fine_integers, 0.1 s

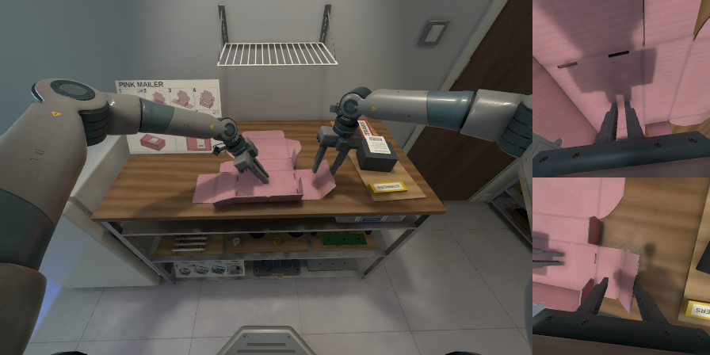R 662 -212 78, -1 14 -99, 5 -99 -14, 60. L 674 4 19, 0 -50 -86, 100 0 0, 16. Base. Head 0 47. Camera 132 -1 606, 68 0 -73, 0 -100 0
66249,-21183,7808,-30023,-743,26,5966,67436,372,1908,19243,19207,-5155,1631,0,0,0,2,8203

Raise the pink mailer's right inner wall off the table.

66037,-17780,7681,-27827,-802,147,4829,67286,271,982,19292,19226,-5202,1571,2,14,4,8,8200
